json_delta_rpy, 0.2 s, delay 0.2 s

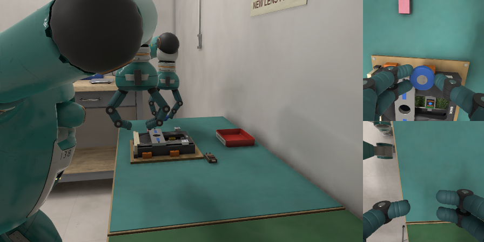R 341 -146 144, 0 -1 -100, 100 8 0, 30, tips 0 -24 130, 12 23 131, -12 23 131. L 412 194 93, -6 -2 -100, 100 7 -7, 26, tips 0 22 145, 12 -21 146, -12 -22 146. Base. Camera 372 -767 324, 10 96 -26, 99 -10 0

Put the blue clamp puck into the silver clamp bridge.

{"left": {"position": {"x": -9.5, "y": -32.6, "z": -0.5}, "rotation": {"roll": -0.7, "pitch": 0.4, "yaw": 0.0}, "grip": 0.09}}
